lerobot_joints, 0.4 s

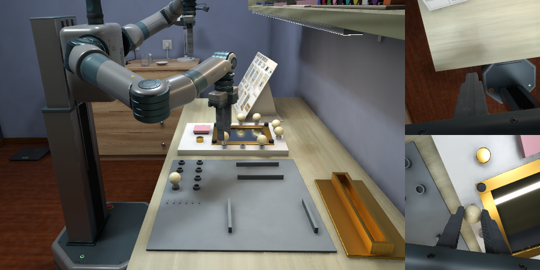R joints 73 49 -70 111 82 -100 91, 563 -270 74, 0 0 -100, 52 86 0, 34. L joints 119 67 -87 129 -62 105 -114, 403 339 301, 0 0 -100, 0 -100 0, 0. Torso joints 642. Base. Camera 557 -1406 512, -6 93 -36, 100 5 -3
{"right_j1.pos": 73.2, "right_j2.pos": 48.9, "right_j3.pos": -70.3, "right_j4.pos": 111.4, "right_j5.pos": 82.2, "right_j6.pos": -100.0, "right_j7.pos": 91.1, "right_grip.pos": 26, "left_j1.pos": 119.2, "left_j2.pos": 66.9, "left_j3.pos": -86.5, "left_j4.pos": 128.7, "left_j5.pos": -61.6, "left_j6.pos": 105.4, "left_j7.pos": -113.6, "left_grip.pos": 0, "t1.pos": 641.8, "forward.pos": 0.0, "left.pos": 0.0, "turn_left.pos": 0.0}

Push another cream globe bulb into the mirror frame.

{"right_j1.pos": 72.1, "right_j2.pos": 48.9, "right_j3.pos": -70.7, "right_j4.pos": 111.2, "right_j5.pos": 81.0, "right_j6.pos": -99.1, "right_j7.pos": 90.9, "right_grip.pos": 19, "left_j1.pos": 119.2, "left_j2.pos": 66.9, "left_j3.pos": -86.5, "left_j4.pos": 128.7, "left_j5.pos": -61.6, "left_j6.pos": 105.4, "left_j7.pos": -113.6, "left_grip.pos": 0, "t1.pos": 641.8, "forward.pos": 0.0, "left.pos": -0.1, "turn_left.pos": 0.0}
